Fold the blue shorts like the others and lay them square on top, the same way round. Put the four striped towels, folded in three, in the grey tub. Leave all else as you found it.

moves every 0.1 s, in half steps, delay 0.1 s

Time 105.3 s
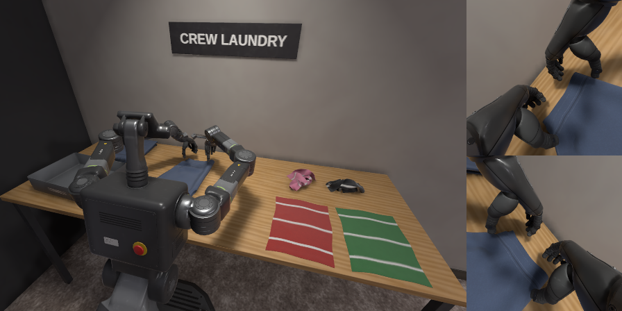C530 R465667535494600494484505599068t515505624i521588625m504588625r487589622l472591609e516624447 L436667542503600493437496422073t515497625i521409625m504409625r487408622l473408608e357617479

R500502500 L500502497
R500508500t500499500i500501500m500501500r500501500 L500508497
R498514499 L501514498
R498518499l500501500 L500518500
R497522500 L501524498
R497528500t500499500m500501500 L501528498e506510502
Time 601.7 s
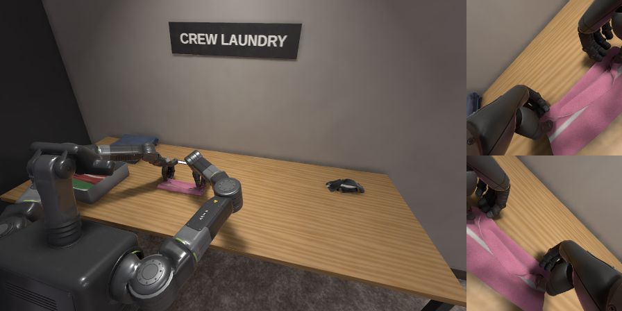C530 R459677478499600493512507599018t515530624i521563625m504563626r487564622l472566609e499622390 L415677490497600494457493410018t515470625i521437625m504437625r487436622l472434609e340610429

R505500510518500497500t500495500i500505500m500505499r500505500l500505500 L502498510515500492500t500505500i500495500m500495500r500495500l500495500
R505500512515500498500t500499500i500501500m500501500r500501500l500501500 L504498514514500493500t500501500i500499500m500499500r500499500l500499500
R505500515514500499500t500495500i500505500m500505500r500505500l500505500 L504500517512500495500t500505500i500495500m500495500r500495500l500495500
R505498518511500499500t500499500i500501500m500501500r500501500l501500500 L505500518511500494500t500501500i500499500m500499500r500499500l500501500
R507496522510500498500t500496500i500504500m500504500r500504500l500504500 L507498522510500495500t500504500i500496500m500496500r500496500l500496500
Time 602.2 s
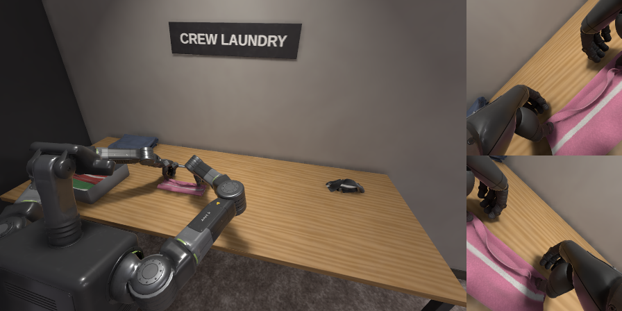C530 R460677482501600508512492599028t515525624i521568626m504568626r487569622l472571609e502623388 L416677495503600507457507410028t515474625i521432625m504431625r487431622l472429609e338611429

R507496525508500499500t501500500i500499500m500500499r501500500l500500499 L507496525508500497500t500500499i500501500m500501500r500500499l501500500
R509496526506500500500t500496500i500503500m500504500r500503500l500504500 L509494526507500498500t500504500i500497500m500497500r500496500l500496500
R507496525506500500500t500499500i500500499m500501500r500500499l500501500 L507494525504500498500t500501500i500499500m500500499r501500500l500499500
R506492524t500497500i500503500m500503500r500503500l500503500 L507492522t500503500i500497500m500497500r500497500l500497500
R506488521500500500500t500499500i500501500m500501500r500501500l500501500 L506488521t500501500i500499500m500499500r500499500l500499500
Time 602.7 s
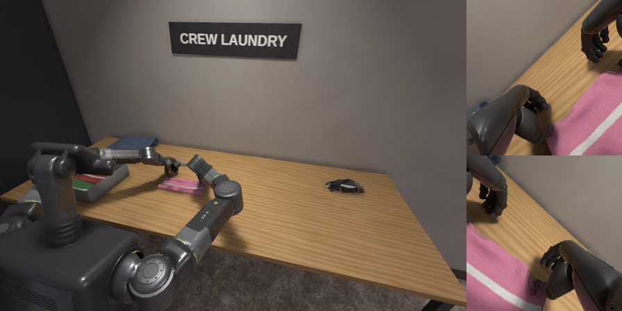C530 R462677489502599514512486598034t515522624i521570625m504571625r488571621l473574609e499624390 L418677502506599512458513410033t515477624i521429625m504429625r488429622l472427609e340614430

R505480518497500500500t500498500i500502500m500502500r500502500l500502500 L505480518499500502500t500502500i500498500m500498500r500498500l500498500
R504476517496500502500m500501500r500501500 L507476517496500502500
R505474515494502500500i500501500 L505474515496500502500m500499500
R505476512494502500500i500501500r500501500 L502476513495498503500
R503478508494500500500 L502480507495500503500m500499500
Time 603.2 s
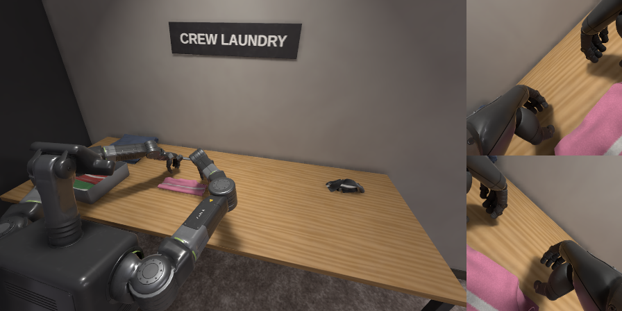C530 R463672494501600510512490599037t515521624i521572625m504573625r488573621l472576609e494623393 L420672507504599509457510410037t515479624i521427625m504427625r488427622l472425609e345615431

R502482504 L502484504496500502500
R500488500 L503488500
R500494497500500500500
R500496497 L500496497500500500500
hold
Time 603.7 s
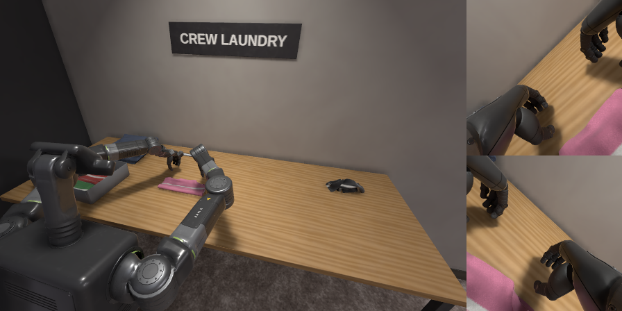C530 R464670495501600507512493599038t515521624i521573625m504573625r488574621l472576609e491622394 L420670508503600507458507410038t515479624i521427625m504426625r488427622l472425609e348614431

hold
R499498492 L498498490e501492498
R496496483t500499500i500501500m500501500l500501500 L496496480502498501500t500501500i500499500r500499500l500499500
R494496473501498498500 L495494469503496500500
R493496465r500501500 L493496459503496500500m500499500r500499500
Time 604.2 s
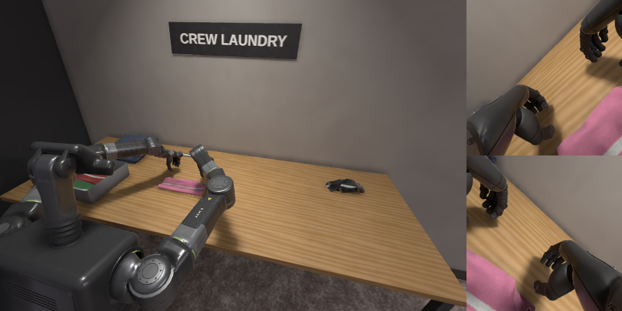C530 R463669494501600508512492599039t515520624i521574625m504574625r488574621l472576609e492622393 L419669506503600507458508409038t515480624i521427625m504426625r488426622l472424609e347612430

R491498458503498500500 L491496452501494498500
R488496453504498501500t500499500i500501500m500501500l500501500 L489496445501494498500t500501500i500499500r500499500l500499500
R487498448 L489496443503496500500
R488496450500498500500t500499500r500501500e528488480 L488498444503496500500m500499500r500499500l500499500e474480490
R488498450500498500500e524488481 L489498445e477482493
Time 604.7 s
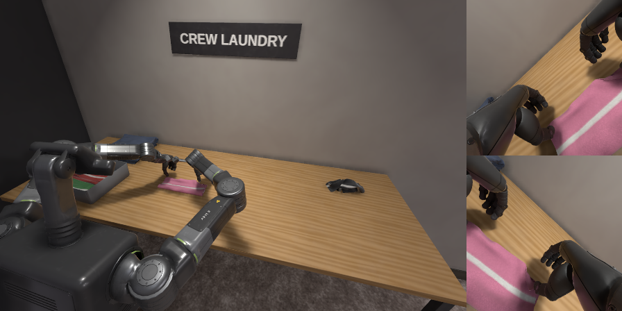C530 R460669483501599510510490599041t515519624i521575625m504575625r488575621l472577609e502620388 L417669493504599510462511408040t514481624i521425626m504426625r488425622l472423609e338607428

R488498450500498500500 L488500447e474486490
R487504451 L489502448
R488508453 L488508450
R489514458 L489514458
R491518465 L491518465
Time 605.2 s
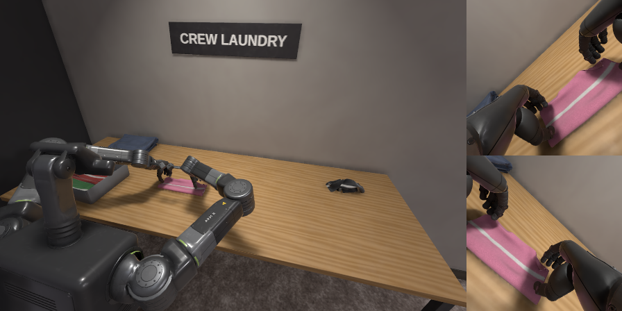C530 R457671470501599511509489599041t515519624i521575625m504575625r488576621l472577609e508617383 L414671480504599510463511408041t514481624i521425626m504425625r488425622l472423609e331603426

R493518475 L494518473
R496512480 L496514480
R499504489
hold
R500498497
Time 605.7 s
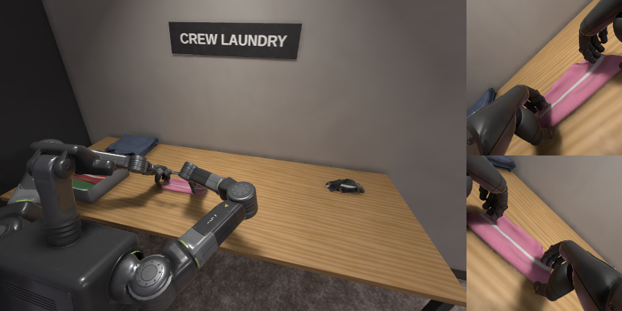C530 R456674466501599510509490599041t515519624i521575625m504575625r488576621l472577609e510619381 L413674476504599510463511408041t514481624i521425626m504425625r488425622l472423609e329605426

L500498497
hold
R498500499
R498502499 L498502499
R501506498 L498506499
R501510498 L500510500
R501512498 L501512498e506502502
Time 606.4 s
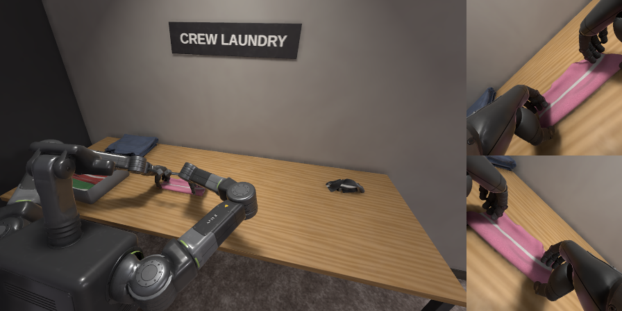C530 R456675466501599510509490599041t515519624i521575625m504575625r488576621l472577609e510619381 L412675476504599510463510408041t514481624i521425626m504425625r488425622l472423609e329605426

R498516499 L500516497
R500516497 L500516497
R500514497 L500514497500498500500
R500510497 L500510497
R498508499 L500506497
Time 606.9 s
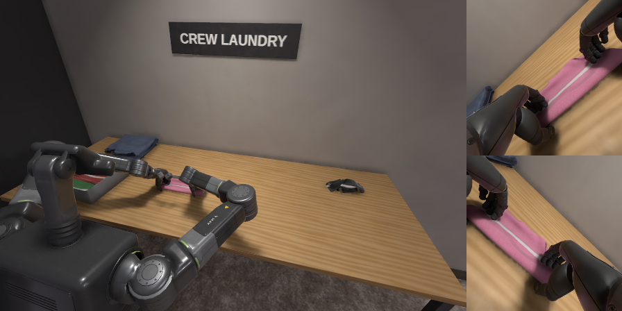C530 R456680466501599510509490599041t515519624i521575625m504575625r488576621l472577609e510622381 L413680476504599510464510407041t514481624i521425626m504425625r488425622l472423609e330607427

Rt500502500r500496500l500496500 L500508500t501499500i500501500r500504500l500504500
R500506503503500500500t501507500i500497500m500498500r500494500l500495500 L500508503501500498500t501494500i500504500m500501500r500506500l500506500
R502506504t502514497i500493499m500496499 L502508504t502487498i500507499m500503499
R500506506t503525494i499488498m500493499l500498500 L500508506503500500500t503476494i499512497m500506498
R502506507503500500500t503523493i499488497m500493498r500497500l500497500 L502508507t503476493i499511497m500507498r500502500l500502500
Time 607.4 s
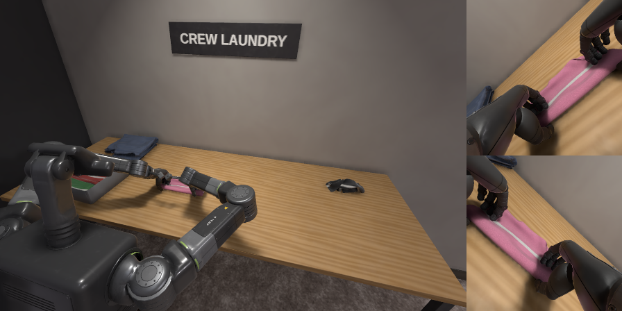C530 R456680466501599511509489599029t515527623i521570625m504572625r488570621l472573609e510622382 L413680476504599510464511407031t515475623i521431625m504427625r488430622l472428609e330608427

R500500506t502522492i500487497m500492498r500496500l500496500 L502502504504500498500t503476491i499513496m500509498r500503500l500503500
R500496500506500500500t501515494i500489497m500492498r500495500l500495500 L500498500505500497500t502483493i500511497m500508499r500504500l500504500
R500496500t500509497i500493498m500494499r500496500l500495500 L500498500t501489496i500509498r500504500l500504500
R502498501504500498500t500508498i500491498m500495500r500496500l500495500 L500498503504500498500t501489496i500511497m500505500r500504500l500504500
R502498504504500498500t500506498i500492498r500496500l500496500 L502498504t500490496i500511497r500505500l500505500
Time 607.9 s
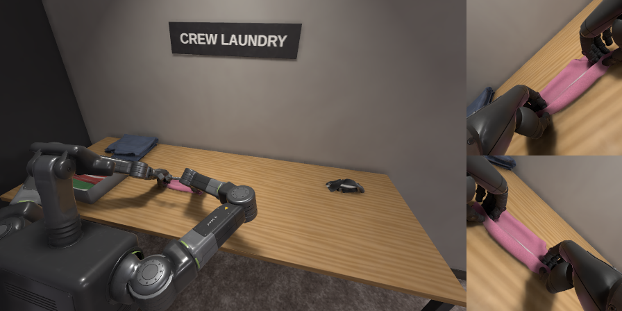C530 R456680468501599514509486599000t517547618i521561623m504562622r488564621l472566609e510623382 L413681477506599513464514408002t518454618i521439623m504437623r488435622l472433609e330609427

R499500504504500501500t500509497i499489498m501496500r500496500l500496500 L502498504504500498500t501487494i500513496m501505499
R500500503504500501500t500508497m501496499r500496500l500497500 L502498504506500500500t500488495r500504500l500504500
R502500504t501513495i499487496m500495499l501497500 L500500503506500500500t501485493i499515495m500505499
R502502504504500498500m500494498r500497500l501497500 L502500501504500498500t501484493m500506499r500502500
R502502504506500500500t501517492i500484494m500493498 L502500504504500498500t501483492i499516495r500502500l500502500
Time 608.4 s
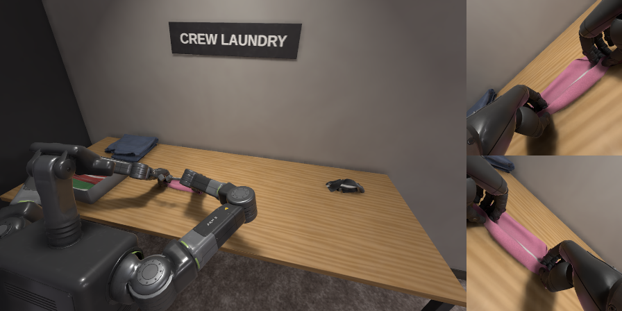C530 R456680469501598518509482598000t517547619i520560625m504559623r488559621l472561609e510624382 L414681479506598517464518408000t518454619i521439624m504440623r488441622l472439609e330610427

R500502503506500500500r500497500l500498500 L502500504504500498500t501482491i499517494m500506498r500502500
Rt502518491i500482494m500493498l500498500 L500500503504500498500t501481491i499518494m500507498r500502500l500502500
R502502501504500498500t501518490i499482493r500498500l500498500 L500502500504500498500i499518493r500502500l500502500
Rt501519490i498481493m501493498l500498500 L500502500i500519493m501507497r500502500
Rt501520489i498481492m501493497r500498500l500498500 Lt502480490i500520493m501508497r500502500l501502500
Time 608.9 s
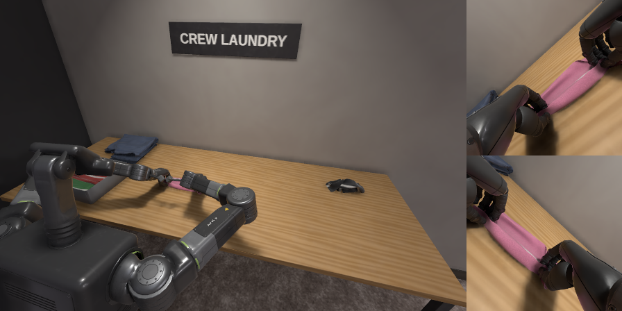C530 R456680470502597522509478597000t518548620i522560625m504556624r488555621l473557609e510625382 L414681480508597521464522409000t518454620i520439625m504441624r488444622l472442609e329611428

hold
Ri500480492 Lt501479489r500501500
Ri499480492l500499500 Li497520492m500509497r500501500l500502500
Lt500478488r500501500
Rt501520489m500493497 Lr500501500
Li498521491r500501500
Rr500499500 Lt501477488
Lr500501500
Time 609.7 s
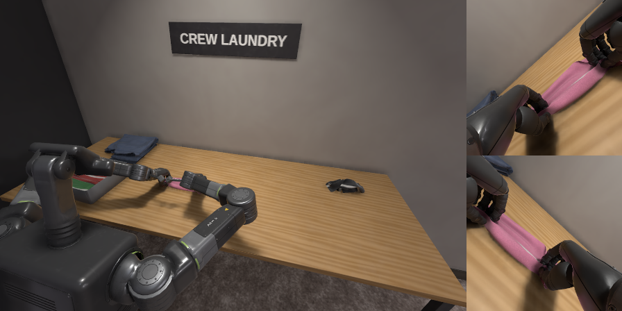C530 R456680470502597522509478597000t518548620i522560626m504556624r488553621l473555609e511625382 L414680480508597521465523409000t519454620i523440626m504442625r488447622l473445609e329611428

Lm500509496
Ll500501500
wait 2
R502496501 L500496500
R503488503 L500488503e504490498
R503478505499500502500t502520489 L499478507499502502500e501482496
R505468507499498502500 L499468507499502502500i496522491r500501500e504478495
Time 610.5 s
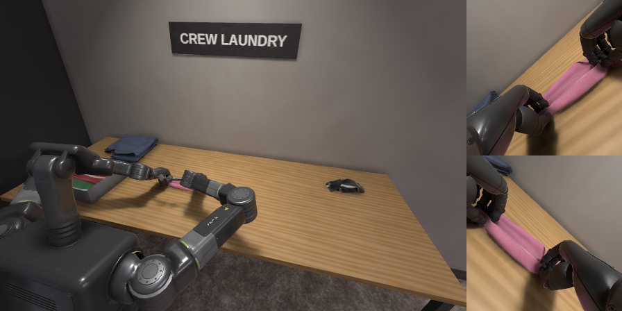C530 R457679471502598522509478597000t518549620i522560626m504554623r488552621l473555609e510624382 L414679481508598520464522409000t519453621i524440626m504444625r488447622l473446609e329611428

R505460507497498500500i498479492m501494498 L501460508496502502500e502476494
R505452510496498499500 L502452510496502502500t500477488e505474494
R502448510494498500500t502521489l500499500 L504448511496502502500e505476494
R502450510494500500500m501494497r500499500 L502452510496500502500l500501500e510476495
R504450511494500500500i498479491 L502448510494500500500m501508496
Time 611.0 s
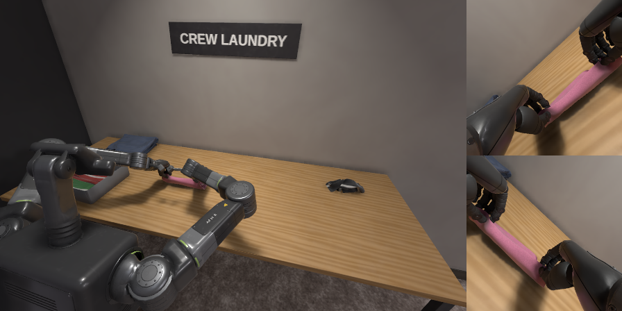C530 R458668473501598518507482598000t518548620i522560626m504554624r488552621l472554609e509619382 L415669484507598517462518409000t519453621i526440626m504444624r488448622l473446609e330604426

R502450510494500500500t502522488i498478491m500493497l500499500 L503448508493500502500
R500452506494500500500 L502450504495500503500
R500448503 L500450503
R501448498497500500500r500499500l500499500 L500450500499500502500
R498448496497500500500 L500450497497500500500
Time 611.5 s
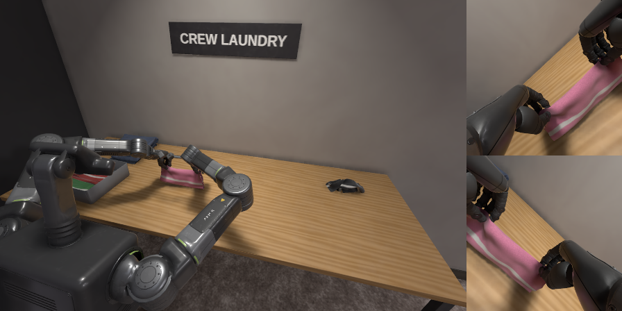C530 R458656476501599514507486599000t517549620i521561626m503553624r488551621l472553609e507612383 L415656486505599513462514408000t519453621i526440626m504444624r488448622l472447609e331598424

R500450494497500500500m501493497 L500450494497500500500e505478491
R500450494497500500500 L498450496499500502500
R500452494i499477491 L498450493499500502500
R498450493 L499450492
R496450489t501522488 L498450490499500502500
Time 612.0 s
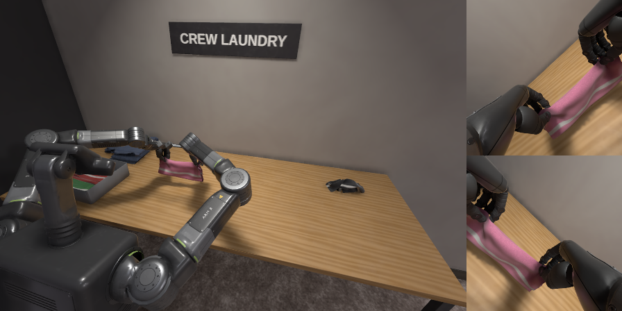C530 R458643475501599511507489599000t519550620i527559626m504551623r488551621l472553609e505606382 L415643484505599511462512408000t519453621i526440626m504444624r488448622l472447609e332593422

R498448487499500502500m501495497r500499500l500499500 L498450487
R499456486497500500500t501521488i489482493 L496456486
R499464489m501494497 L496462489e502484491
R498472490i490481492e497486497 L498472490
R499480492i494478490e497486495 L498478493
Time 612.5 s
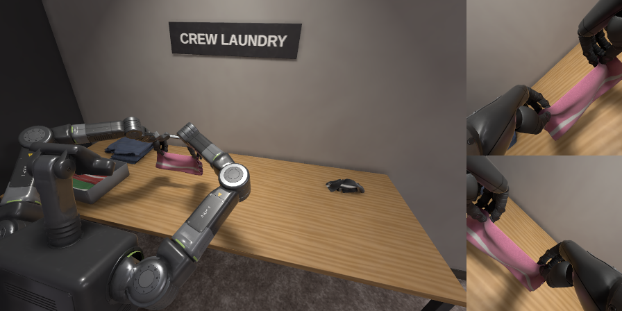C530 R457633472501599510507490599000t517552620i525559627m504552623r488550621l472552609e504601381 L414633482504599510462511408000t519453621i526440626m504444624r488448622l472447609e331589419

R501488493
Ri498475489
hold
L500498497
hold
